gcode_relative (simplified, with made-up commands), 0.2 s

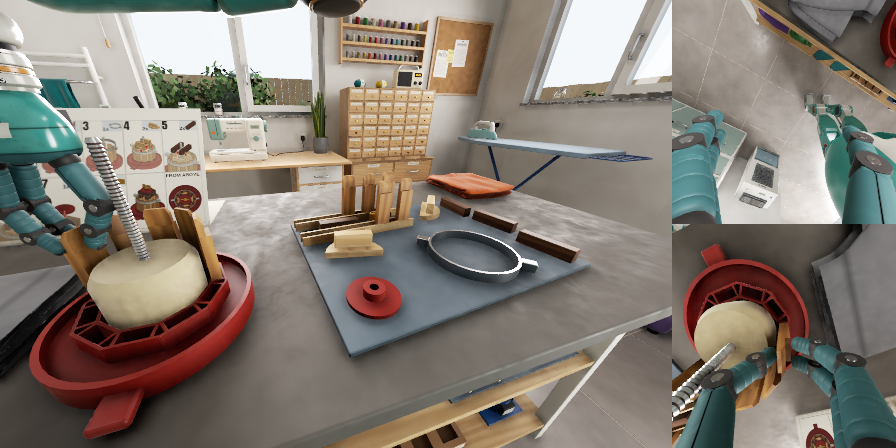R 546 5 943, 0 -1 -100, 68 73 -1, 14, tips 0 -16 145, 12 16 146, -12 16 147. L 275 392 1181, 0 0 -100, 0 -100 0, 126, tips 0 75 145, 12 -74 147, -12 -74 147. Base. Head -42 26. Camera 176 -62 1070, 67 -61 -44, -67 -74 0

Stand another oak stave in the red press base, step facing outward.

T1 G91 G1 X0.7 Y-0.4 Z20.4 A0.0 B0.0 C0.0 S29.1
T1 M100 (thumb) 0.0 -6.6 0.0
T1 M100 (index) 0.0 5.0 0.0
T1 M100 (middle) 0.0 5.6 0.0
